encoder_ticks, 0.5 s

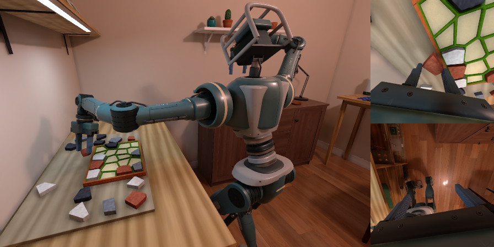R joints -12 137 46 102 -38 100 -138, 340 -241 360, 0 0 -100, 0 -100 0, 110. L joints 89 87 -88 73 -105 98 -68, 335 676 81, -17 22 -96, -79 -61 0, 49. Torso joints 349. Base. Camera -488 663 462, 80 -49 -36, -53 -85 -1
1908,3610,2571,3214,1610,3181,480,110,3064,3042,1047,2881,852,3158,1275,49,349,0,0,2048

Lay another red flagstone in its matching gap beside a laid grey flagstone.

1908,3610,2571,3214,1610,3181,480,110,3033,3107,1074,3056,1003,3260,1941,41,349,0,0,2048
